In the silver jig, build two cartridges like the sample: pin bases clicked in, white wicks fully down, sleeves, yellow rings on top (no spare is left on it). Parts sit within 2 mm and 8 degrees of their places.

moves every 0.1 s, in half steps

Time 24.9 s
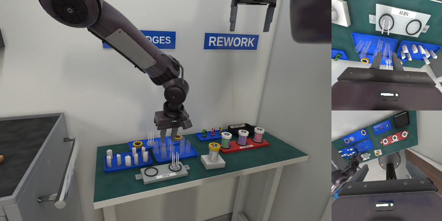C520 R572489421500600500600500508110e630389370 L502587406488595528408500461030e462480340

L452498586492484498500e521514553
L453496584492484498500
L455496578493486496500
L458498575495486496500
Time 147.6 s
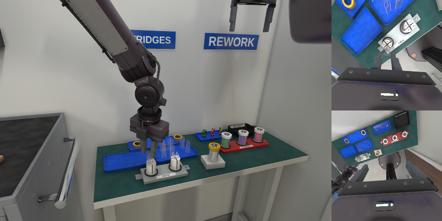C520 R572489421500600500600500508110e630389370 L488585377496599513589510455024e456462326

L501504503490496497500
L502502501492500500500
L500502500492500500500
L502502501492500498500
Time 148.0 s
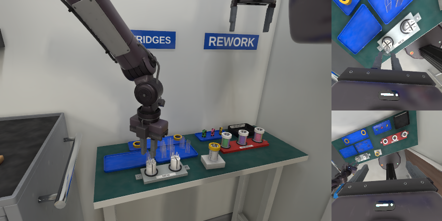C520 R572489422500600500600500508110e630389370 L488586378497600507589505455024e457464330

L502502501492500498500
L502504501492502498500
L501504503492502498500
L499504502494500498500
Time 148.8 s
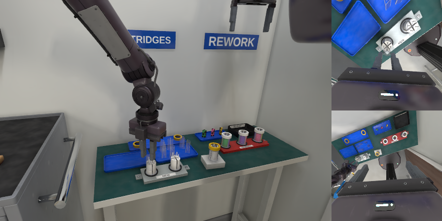C520 R572489421500600500600500508110e630389370 L488590379501600501589500454024e458466334

L503510499
L503510499503500499500
L503508497
L503508497
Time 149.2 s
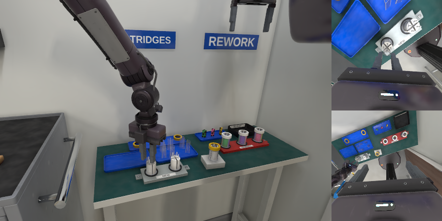C520 R572489422500600500600500508110e630389370 L488592379502600502589500454024e458467335

L503508499502500501500
L501508498
L501506498
L503498499
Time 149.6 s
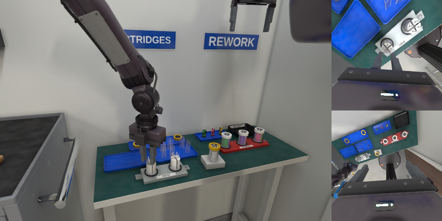C520 R572489421500600500600500508110e630389370 L488594379501600503589500454025e458468335

L501498496
hold
hold
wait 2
L501496498
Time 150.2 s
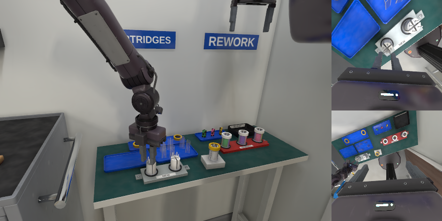C520 R572489421500600500600500508110e630389370 L488593379501600503589500454025e458468335

L501494498
hold
hold
L503500499
L503502499
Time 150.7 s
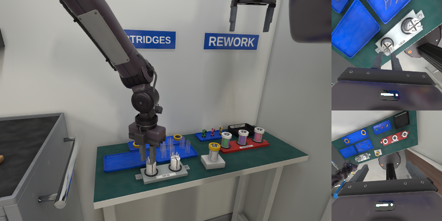C520 R572489421500600500600500508110e630389370 L488593379501600503589500454025e458468335

L503504497
L501504496
L501502496
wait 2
L501498498
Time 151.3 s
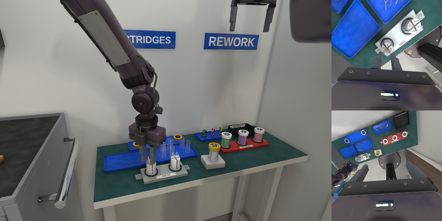C520 R572489421500600500600500508110e630389370 L488594379501600503589500454025e458468335

hold
hold
hold
L503498499502500501507
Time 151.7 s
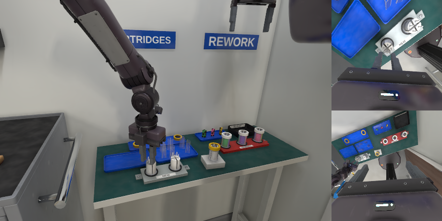C520 R572489422500600500600500508110e630389370 L488593379501600503589500454025e458468335

hold
L503498497500500500500
hold
hold
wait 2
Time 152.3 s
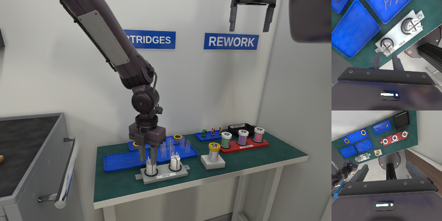C520 R572489422500600500600500508110e630389370 L488593379501600503589500454032e458468335

hold
hold
L500482494
L500468494500502500500
L515466517500512500500
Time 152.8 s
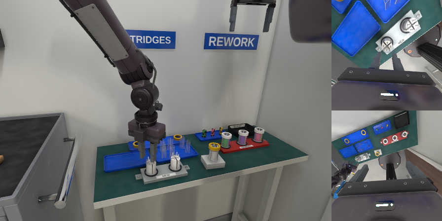C520 R572489421500600500600500508110e630389370 L488589378501600503588500452032e457466333

L536472545497520501500
L551484564497526501500
L554494574497528501500
L554498576497528501500
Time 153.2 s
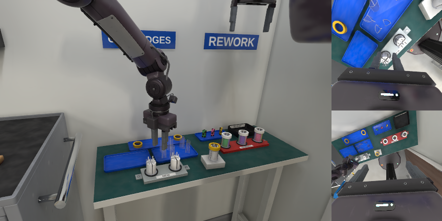C520 R572489422500600500600500508110e630389370 L498587394501600501577500436032e460470344

L554498574499528502500
L551500566499526502500
L543508556499524504500
L534520540499518502500
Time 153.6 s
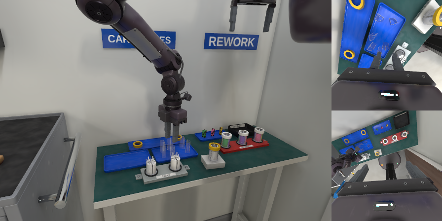C520 R572489421500600500600500508110e630389370 L508588408500600500563500422032e468476359

L520530523
L508528509500502500500
L502520501
hold
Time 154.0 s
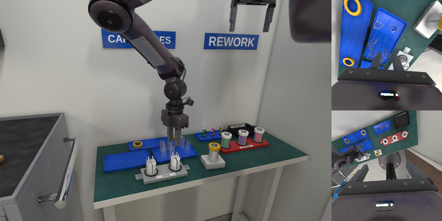C520 R572489422500600500600500508110e630389370 L510594410500600499561500421032e472480363

hold
L503498499
hold
hold
hold
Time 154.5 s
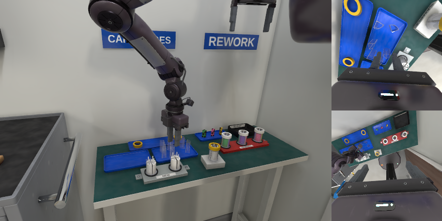C520 R572489422500600500600500508110e630389370 L510594410500600500561500421032e472480363

hold
L503504497
L503510497
L501512498
L503508499
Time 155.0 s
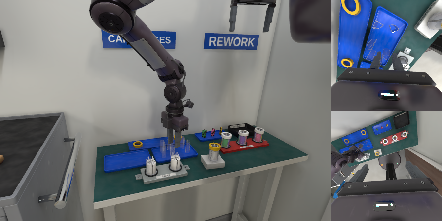C520 R572489421500600500600500508110e630389370 L510596410500600500561500421032e473481364

L503502499
hold
L501498498500500500497
hold
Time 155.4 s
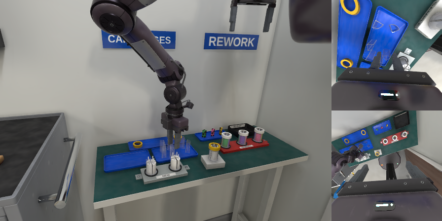C520 R572489421500600500600500508110e630389370 L510597410500600499561500421032e473481364

L503498499
L503498499502500501497
hold
L503498499500500500497
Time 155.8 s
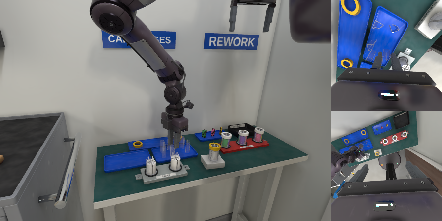C520 R572489422500600500600500508110e630389370 L510597410500600500561500421025e473481364

L503498499
hold
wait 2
L501476498e496486505
L501450498
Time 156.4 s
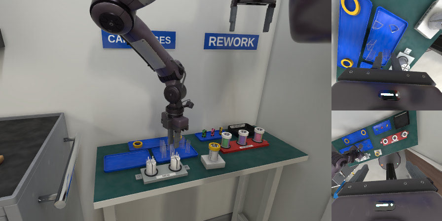C520 R572489422500600500600500508110e630389370 L510595410500600500561500421024e472480364

L501424496
L499408491497498501500
L478420470493484502500
L454446446487468500500
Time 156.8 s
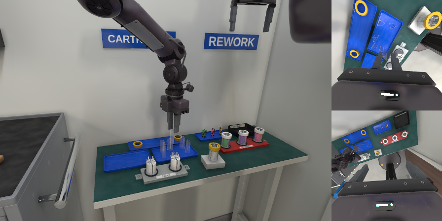C520 R572489422500600500600500508110e630389369 L508577408500600498565499424024e467472359

L440474431484458499500
L435494425482456498500
L444506432484462497500
L459512450488470498500
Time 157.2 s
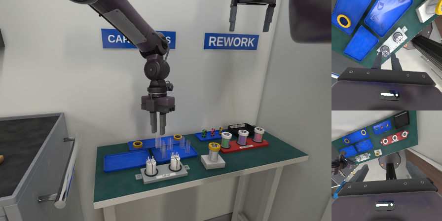C520 R572489421500600500600500508110e630389370 L494575393504599486585490448024e461468347

L479518473494484500500
L495520490
L503512497500500500500
L503502499
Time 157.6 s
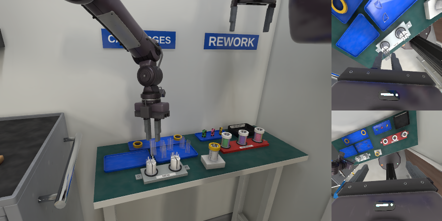C520 R572489422500600500600500508110e630389370 L491579389505599484589488455024e460469346

hold
hold
hold
hold
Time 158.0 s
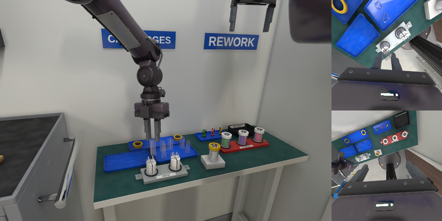C520 R572489421500600500600500508110e630389370 L491579389505599484589488455024e460469345

hold
hold
L501502498
L501506498
L501508496
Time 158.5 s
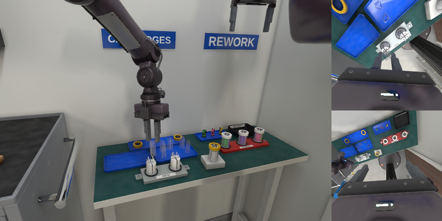C520 R572489422500600500600500508110e630389370 L491580389505599484589488455024e460469346

L501510496
L501510496
L503508499
L503508499500498500500
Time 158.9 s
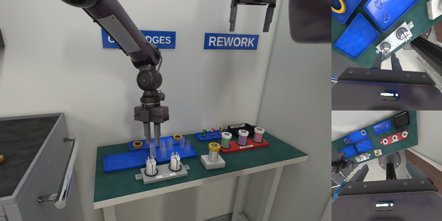C520 R572489421500600500600500508110e630389370 L491582389505599484589488455024e461470346

L501508498
L501506498
L503506499
hold
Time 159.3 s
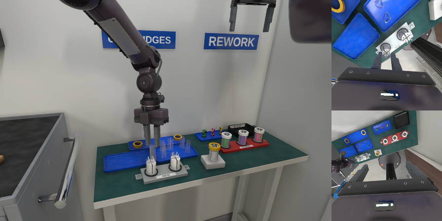C520 R572489421500600500600500508110e630389370 L491584389506599484589488456024e461471347

L503500497
L504500495
L504500495
hold
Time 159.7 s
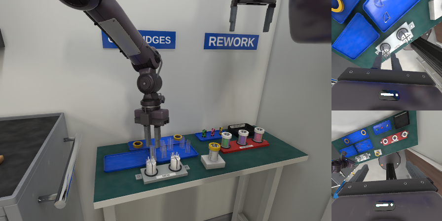C520 R572489421500600500600500508110e630389370 L491585389505599484589488456024e461471347

L503500497
L504502495506500502500
L504504493510500503500
L502504492510500503500
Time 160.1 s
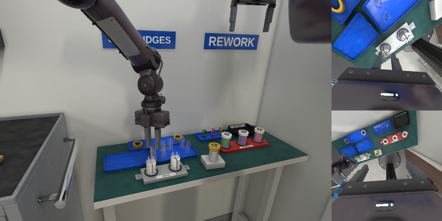C520 R572489422500600500600500508110e630389370 L491586388504599488589491455024e461471345

L502502494510500503500
L503502497508500502500
L503502497508500502500
L502504494508500502500
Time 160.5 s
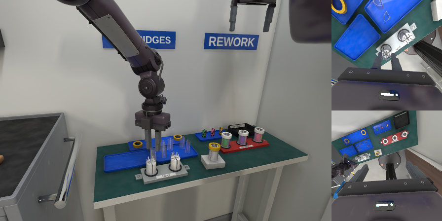C520 R572489422500600500600500508110e630389370 L491587387502600495589496455024e460470342

L504504495508500502500
L504504495508502502500
L504504495508502502500
L503506497503500503500
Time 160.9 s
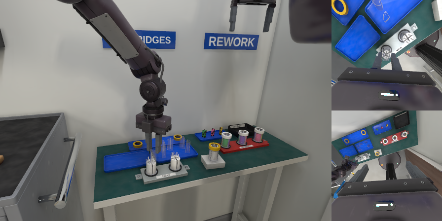C520 R572489421500600500600500508110e630389370 L492588386500600500589500454024e459469340

L503508499
L503510499497500501500
L503510499
L501508498497500501500
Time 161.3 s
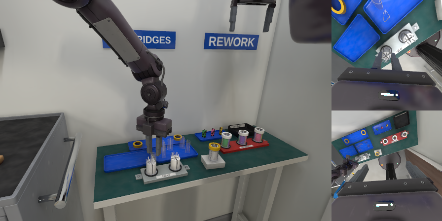C520 R572489422500600500600500508110e630389370 L492591387499600498589500454024e460471342

L501508498
L503508499499500502500
L503508499
L503508499
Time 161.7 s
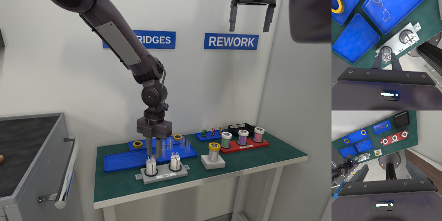C520 R572489421500600500600500508110e630389370 L492593387498600497589500454024e461472343

L503508499
L501506498
L503498499
hold
L501498498
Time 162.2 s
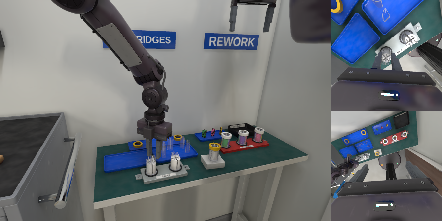C520 R572489421500600500600500508110e630389370 L492594387498600497589500454024e461473344

hold
hold
hold
hold
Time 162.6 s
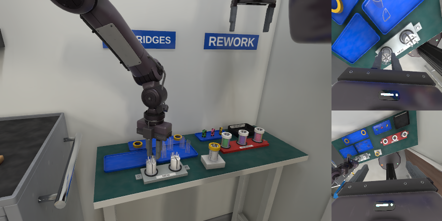C520 R572489421500600500600500508110e630389370 L492594387498600497589500454024e461473343

L503496499
L503494499498500499500
hold
hold
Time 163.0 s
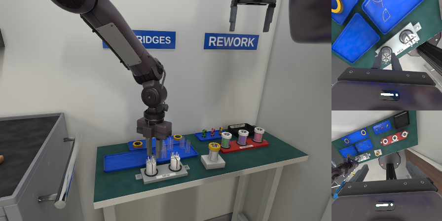C520 R572489422500600500600500508110e630389370 L492593387499600496589500454024e461473344

L503500499
L503502499
L503504499
hold
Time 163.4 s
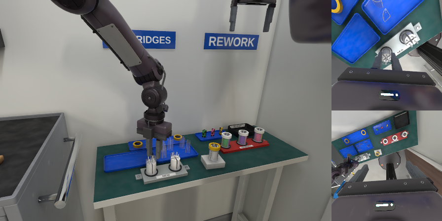C520 R572489421500600500600500508110e630389370 L492594387499600496589500454024e461473344

L501502498
hold
hold
L503498499
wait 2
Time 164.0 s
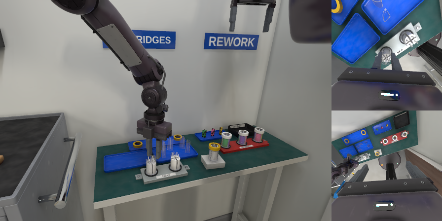C520 R572489422500600500600500508110e630389370 L492594387499600496589499454024e461473344

hold
L501498498500500500507
hold
L503498499
hold
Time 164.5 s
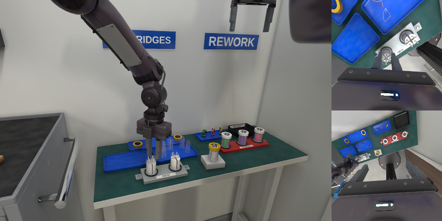C520 R572489421500600500600500508110e630389370 L492594387499600496589499454024e461473344

hold
hold
hold
hold
L504482501
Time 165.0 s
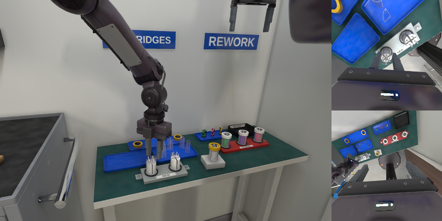C520 R572489422500600500600500508110e630389370 L492593387499600496589499454031e461473344

L507466511502496501497
L512464535502482501500
L517472560502466501500
L519484579502454501500
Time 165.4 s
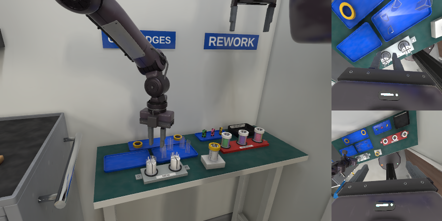C520 R572489421500600500600500508110e630389370 L494587397499600498596500472028e462473347

L521494588502446501500
L519500586502446501497
L518508575504450501500
L514520550504466501500
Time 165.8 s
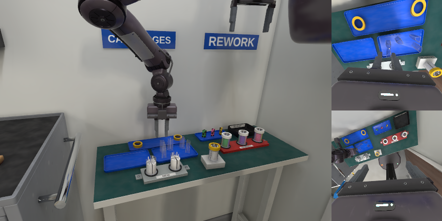C520 R572489422500600500600500508110e630389370 L498588415500600499599500510025e469479358

L508530528502484501500
L503528511502494501500
L502518501
L501508496
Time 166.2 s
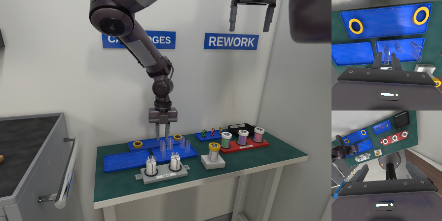C520 R572489421500600500600500508110e630389369 L499594418500600500599500515025e472482362

hold
hold
L503498499
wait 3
L501506498
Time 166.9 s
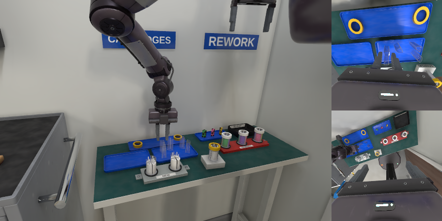C520 R572489422500600500600500508110e630389369 L499594418500600500599500514025e472483362

L501512498
L503512499
L503506499
L503502499
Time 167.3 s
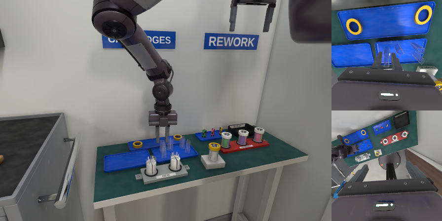C520 R572489422500600500600500508110e630389369 L498597418500600500599500514025e473484362

hold
hold
L501498496500500500497
hold
hold
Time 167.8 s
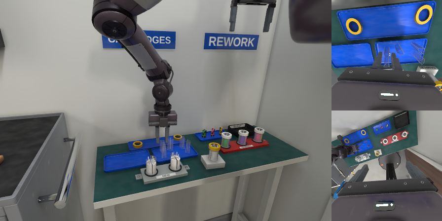C520 R572489421500600500600500508110e630389369 L498597418500600500599500514025e473484362

hold
hold
L503498499500500500497
hold
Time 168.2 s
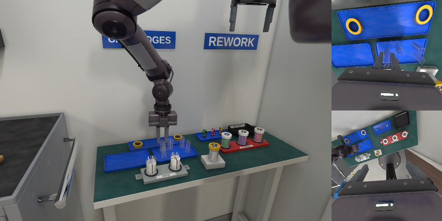C520 R572489422500600500600500508110e630389369 L498597418500600500599500514019e473484362

L503498499500500500497
hold
L501498498500500500497
hold
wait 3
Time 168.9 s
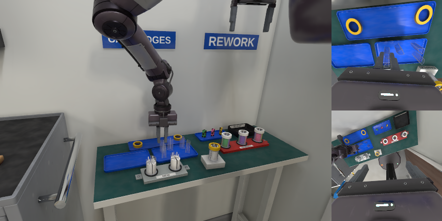C520 R572489422500600500600500508110e630389369 L498597418500600499599500514017e474484362

L503478499
L503456499
L503436499
L502424494
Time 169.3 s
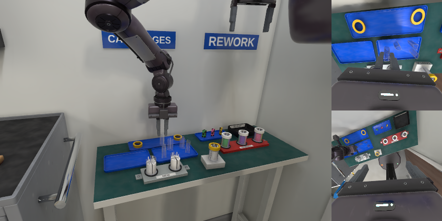C520 R572489422500600500600500508110e630389369 L498586418500600500599500514017e471480361

L502428492
L502442488500496500500
L502460482502478501500e486480485
L500478475504458501500e486488479
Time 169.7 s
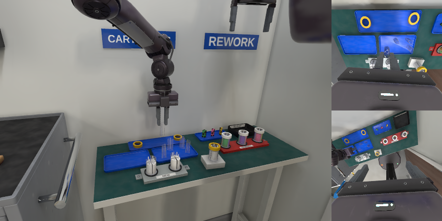C520 R572489422500600500600500508110e630389370 L498575415500600501597500526017e466474356

L499488468506448502500e486496472
L499494462506442502500e486496471
L499498458505438504500
L499498458503438503500
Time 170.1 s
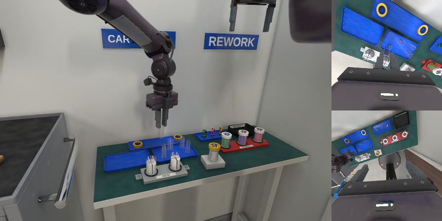C520 R572489421500600500600500508110e630389369 L498574407497600504575500566017e463473349

L499498456503440503500
L497498455503440505500
L497498457503440505500
L497500455503440505500
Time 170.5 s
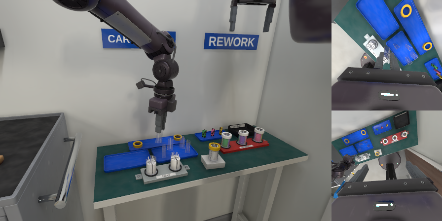C520 R572489422500600500600500508110e630389370 L497574397491600504538500593017e461472344

L498500453502440507500
L497498455502438507500
L497498455500438506500
L497500455500440506500
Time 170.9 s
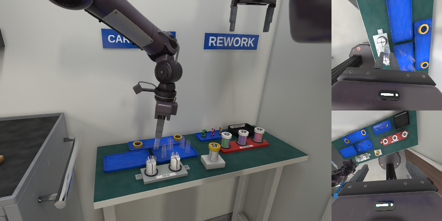C520 R572489421500600500600500508110e630389370 L496574387486599499491500600017e460472340

L500508460500446506500
L499514468499458504500
L500518479499476502500
L500518492
